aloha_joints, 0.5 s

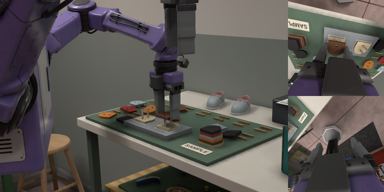R joints 153 41 62 105 96 120 -166, 393 -160 1178, 0 0 -100, 0 -100 0, 94. L joints 125 57 55 118 -49 -92 -68, 443 230 932, 1 0 -100, -51 86 0, 53. Torso joints 706. Camera 220 -910 1274, 13 96 -24, 99 -15 -4
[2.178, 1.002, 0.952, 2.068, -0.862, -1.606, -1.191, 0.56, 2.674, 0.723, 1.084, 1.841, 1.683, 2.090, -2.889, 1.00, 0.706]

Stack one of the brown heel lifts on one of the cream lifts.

[2.129, 0.994, 0.931, 2.069, -0.935, -1.542, -1.202, 0.45, 2.674, 0.723, 1.084, 1.841, 1.684, 2.090, -2.888, 1.00, 0.706]
